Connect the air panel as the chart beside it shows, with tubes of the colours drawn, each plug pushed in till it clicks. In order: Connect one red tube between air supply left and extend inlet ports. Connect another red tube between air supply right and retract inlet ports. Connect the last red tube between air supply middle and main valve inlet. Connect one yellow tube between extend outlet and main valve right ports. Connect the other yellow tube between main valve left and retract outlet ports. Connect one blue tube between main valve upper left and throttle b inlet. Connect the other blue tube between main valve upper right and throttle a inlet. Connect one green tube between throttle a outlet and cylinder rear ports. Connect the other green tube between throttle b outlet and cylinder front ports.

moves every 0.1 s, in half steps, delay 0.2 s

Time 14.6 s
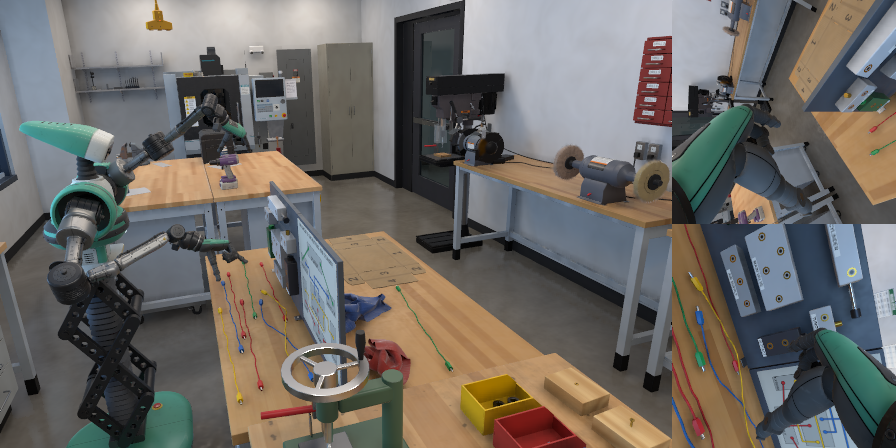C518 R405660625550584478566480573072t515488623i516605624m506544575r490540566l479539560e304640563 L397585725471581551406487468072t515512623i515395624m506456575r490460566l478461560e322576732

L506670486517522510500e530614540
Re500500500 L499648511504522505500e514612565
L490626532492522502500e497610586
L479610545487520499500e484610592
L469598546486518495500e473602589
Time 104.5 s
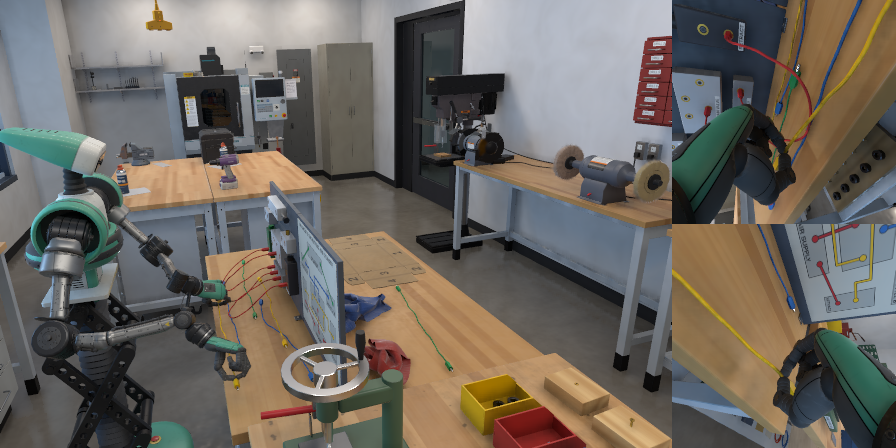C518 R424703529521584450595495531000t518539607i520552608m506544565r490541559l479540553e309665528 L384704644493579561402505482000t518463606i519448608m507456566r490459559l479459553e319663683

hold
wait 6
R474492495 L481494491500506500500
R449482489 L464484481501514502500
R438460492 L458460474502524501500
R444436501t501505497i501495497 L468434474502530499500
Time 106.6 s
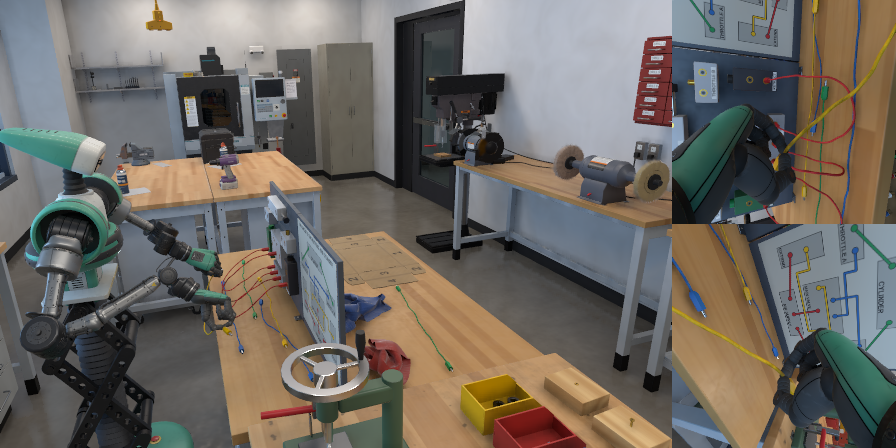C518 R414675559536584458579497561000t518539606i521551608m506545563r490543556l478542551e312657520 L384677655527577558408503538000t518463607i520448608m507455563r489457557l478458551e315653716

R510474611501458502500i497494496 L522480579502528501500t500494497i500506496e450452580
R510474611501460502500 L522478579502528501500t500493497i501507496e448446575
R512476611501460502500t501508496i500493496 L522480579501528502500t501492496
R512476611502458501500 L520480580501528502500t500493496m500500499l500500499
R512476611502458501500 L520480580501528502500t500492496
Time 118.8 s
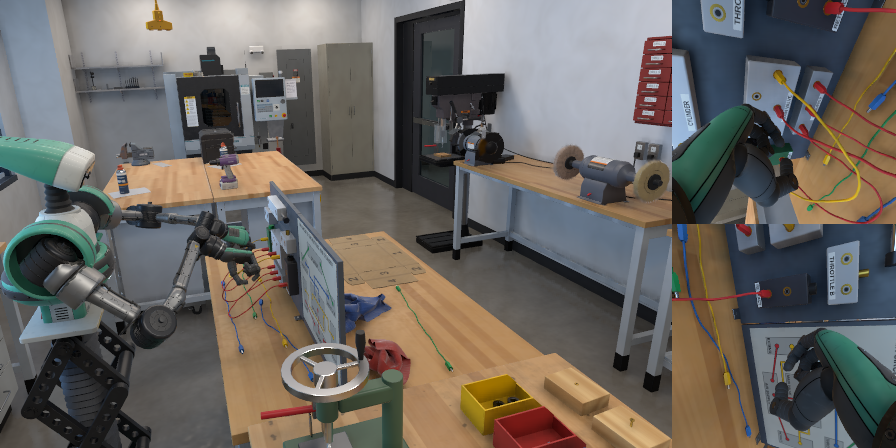C518 R425663603545579459568500573007t517531607i518563608m507544574r490540566l478539560e374657529 L403665674491579561401500486007t517469607i518437608m506457574r490460566l479461559e314630691

hold
hold
hold
hold
hold
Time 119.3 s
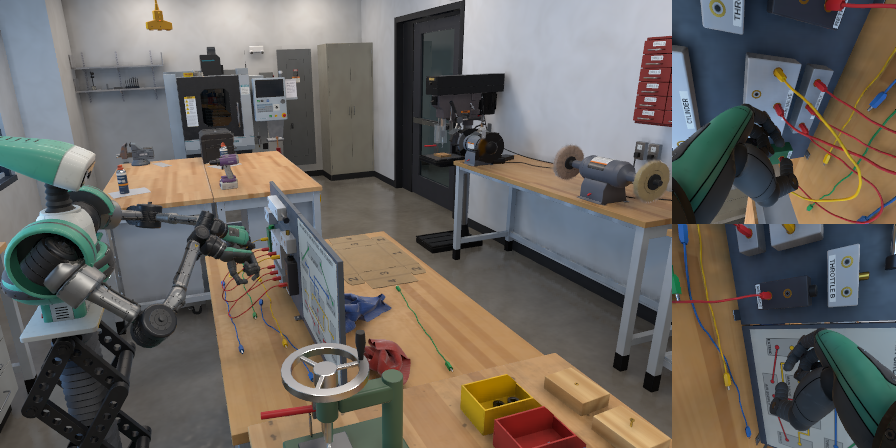C518 R425663603545579459568500573007t517531607i518563608m507544574r490540566l478539560e374657529 L403665674491579561401500486007t517469607i518437608m506457574r490460566l479461559e314630692

R512518497500502500500 L500492494
R526538491500504500500 L500484484
R543562484500506500500 L501476475
R551572482502506499500 L502472470500502500500
R557580482501510498500 L501466466
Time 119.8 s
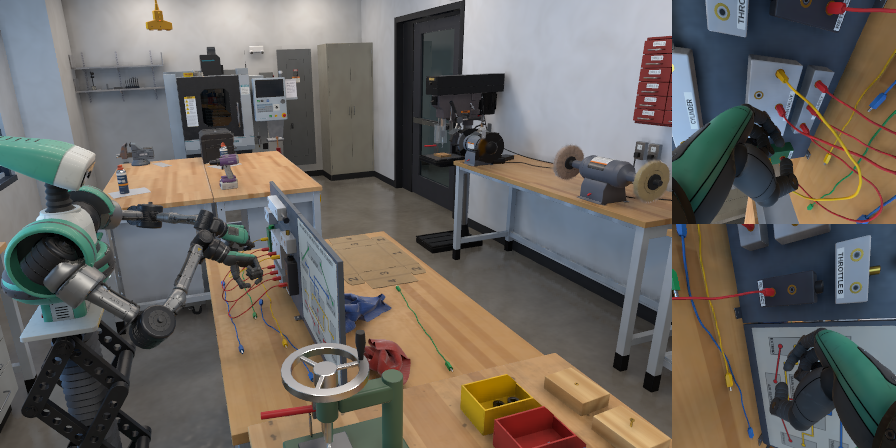C518 R429670602544579457570500572007t517531607i518563608m507544574r490540566l478539560e373658527 L403662672491579561401500486007t517469607i518437608m506457574r490460566l479461559e316630691

R558582484503514497500 L500464463500504500500
R556584485503520497500 L500472461500508500500
R555582483505524496500 L500484463500510500500
R548580485505524496500 L501504473498508501500
R539576485503522497500 L503520487498506501500
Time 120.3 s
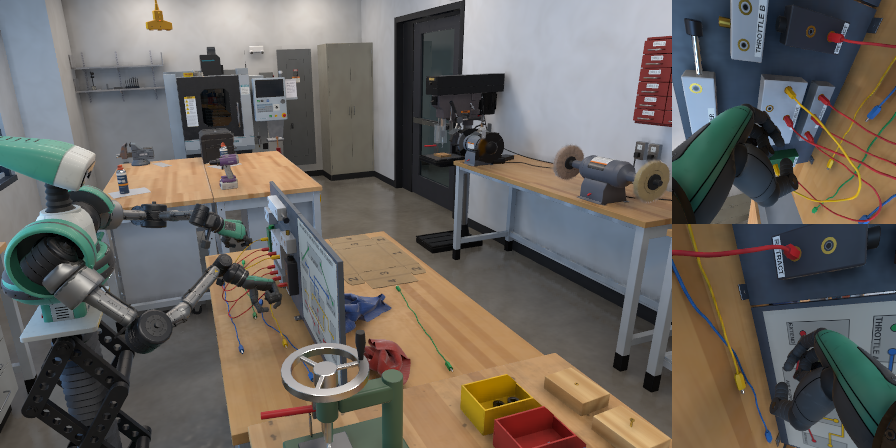C518 R443691597538580453579497561007t517531607i518563608m507544574r490540566l478539560e371660528 L403655663495579561400500491007t517469607i518437608m506457574r490460566l479461559e320629689

R522562490503518497500 L503526495500504500500
R510546491501512498500 L501520498
R501524496502506499500
hold
hold
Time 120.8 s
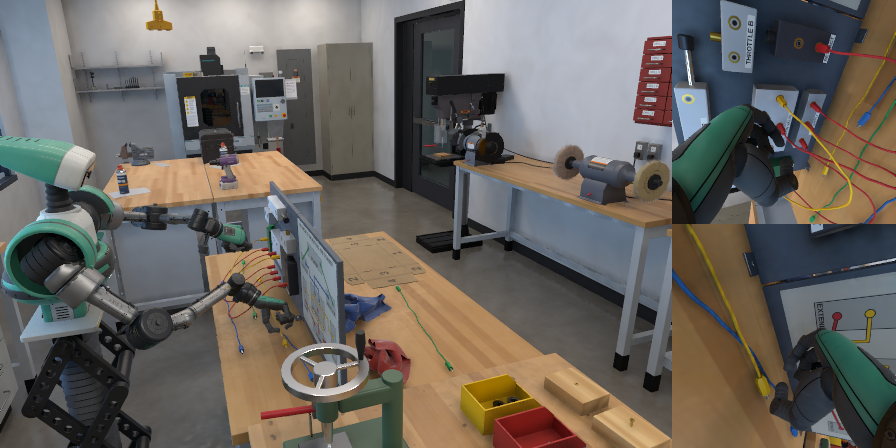C518 R449705594533580450587495549007t517531607i518563608m507544574r490540566l478539560e369661533 L404660661496579561400500494007t517469607i518437608m506457574r490460566l479461559e320631688

hold
R500500500
R498508501
R492522502499502498500
R490532503
R494534502
R499530498t500505500i501495500
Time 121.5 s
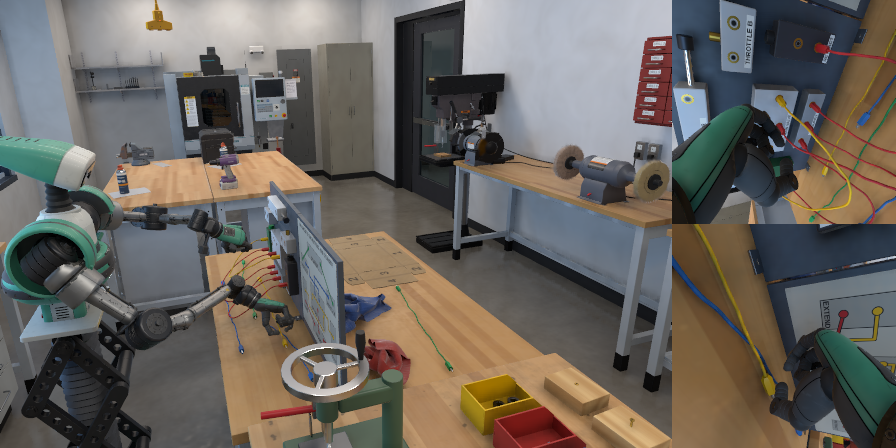C518 R448708594533580449587495548007t517531607i518563608m507544574r490540566l478539560e368662534 L404660661496579561400500494007t517469607i518437608m506457574r490460566l479461559e320631688

R500526500e501498504
R498518501i501495500
Ri500495500
Ri500495500
Rt500501500i500495500
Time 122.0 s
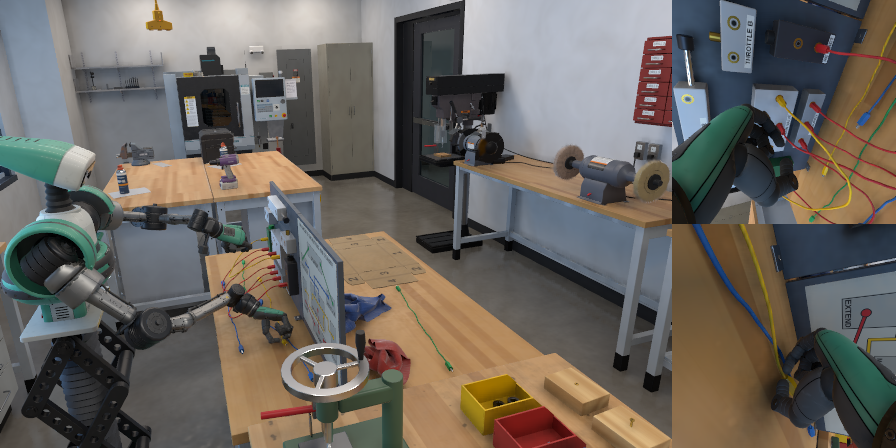C518 R447714594533580449587494548000t517536606i519558608m507544574r490540566l478539560e367662534 L404660661496579561400500494007t517469607i518437608m506457574r490460566l479461559e320631688

Rt501502500i501495500
Rt501503500i501495500 L500500500
Rt501498500i501495499
R499504498i501495499
Rt500500499i500499500
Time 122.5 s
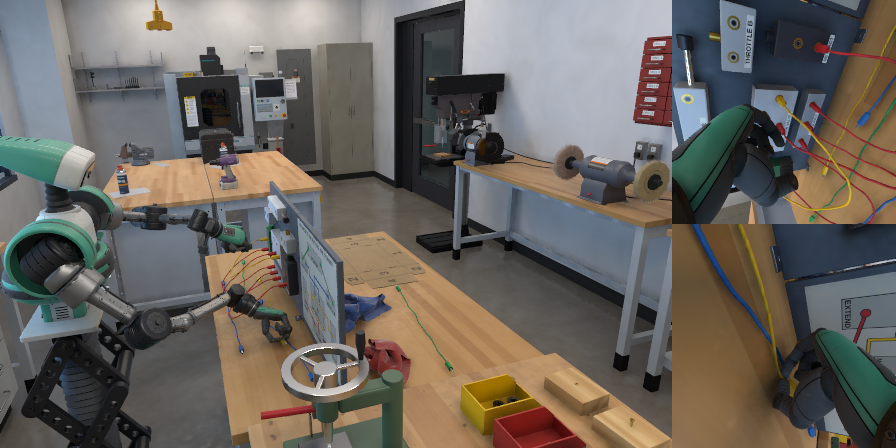C518 R447714594533580450587494548000t518538607i519553608m507544574r490540566l478539560e368662534 L403660661496579561400500494007t517469607i518437608m506457574r490460566l479461559e320631688

Rt500504498i500498498m500500499r500500499l501500499
R498498499t500508497i500495497m500500497r500500497l501500497
R499488498t501509496i501494496
R500478500t500507497i501494497m500500497r500500497
R501470502t500505498i501496498m500500497r500500497l501500497
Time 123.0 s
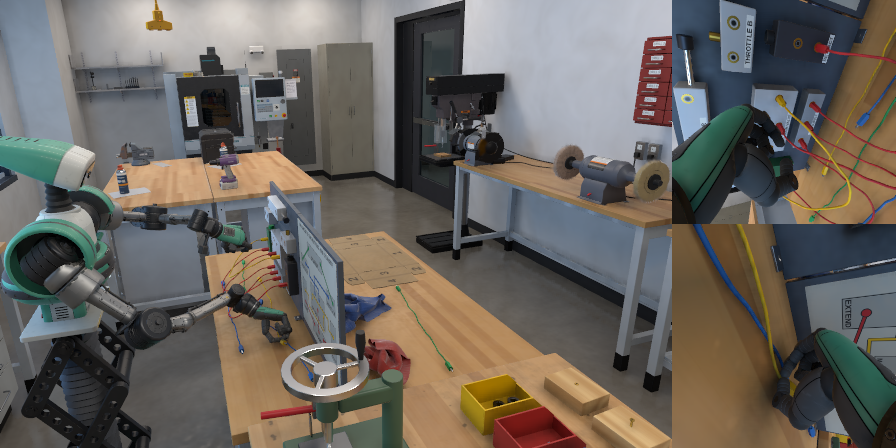C518 R447714594533580450587494548000t518538606i519551607m507544572r490540564l479539558e368662534 L403660661496579561400500494007t517469607i518437608m506457574r490460566l479461559e320631688

R497462505t500504498m500500497
R498452507m500500497r500500497l500500498
R498458507m500500497r500501498l500500498
R499476504m500500497l500501498
Rr500501499
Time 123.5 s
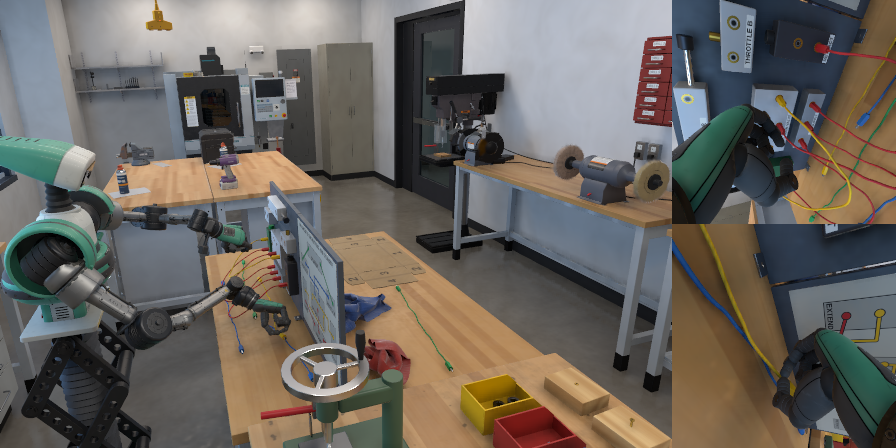C518 R447705595533580450587494548000t518538606i520551608m507544568r490540560l479540555e369661534 L403660661496579561400500494007t517469607i518437608m506457574r490460566l479461559e320631688

Rr499501499l500501499
hold
R501500496r500501499 L501500498t500501500i500499500
R504498476501502502500 L506500484
R509498450502504501500 L511500466
R515498427503506503500 L519498443
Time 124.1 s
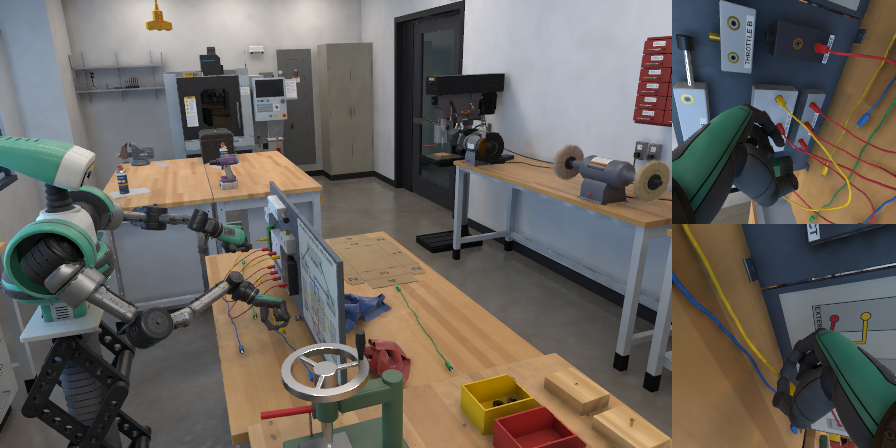C518 R447703594533580449588495548000t518538606i520551608m507544565r490542558l479541553e369661532 L404660660496579561400500494008t517469607i518436608m506457574r490460566l479461559e321631688

R520500414503506503500 L526500429e556506462
R521498409504506505500 L531504423
R521498409505506503500e501498427 L536510426
R519498410505506503500 L544522434498502499500
R521498409503506503500 L551532444498504499500
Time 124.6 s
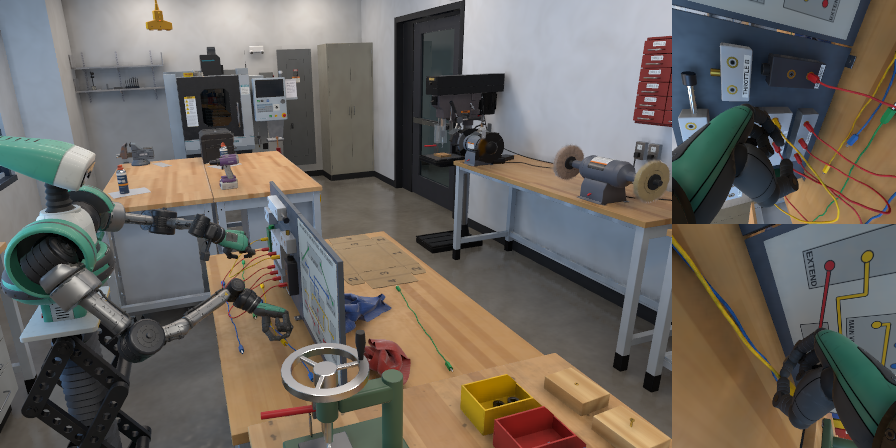C518 R451703574528582451590496543000t518538606i520551608m507544565r490542558l479541553e368663516 L410661643496579561400500494008t517470607i518436608m506457574r490460566l479461559e334634677

R519498412504506505500 L557544457499506498500
R521496411503508503500 L559550467499508496500
R521498409503508503500 L560556477
R519498410503506503500 L559558482499506496500
R519498410503506503500 L550562484499506496500
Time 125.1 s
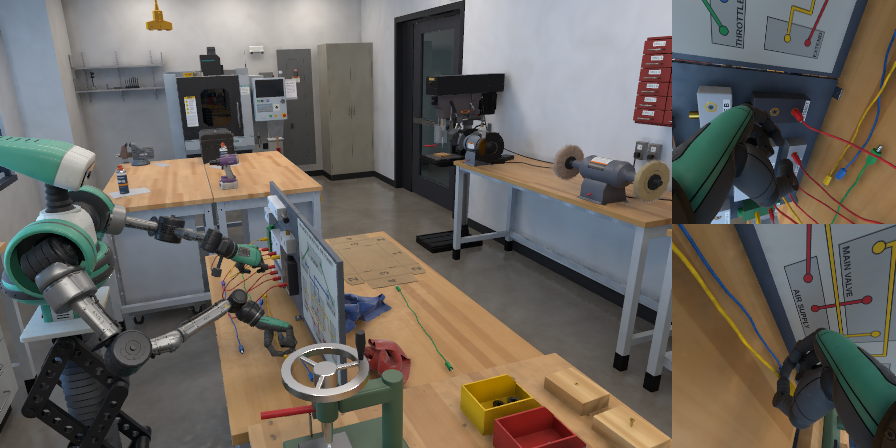C518 R456702551523585452592497538000t518538606i520551608m507544565r490542558l479541553e366661501 L424672633500580561400501498008t517470607i518436608m506457574r490460566l479461559e342637666

R519498412503506503500 L540564487497508497500
R519498412503506503500 L531566491497506497500e505514480
R519498410505506503500 L526568495499506496500
R521496409505506503500e493474452 L520570497499506496500
R521498409504506505500e494472456 L517570493499506498500
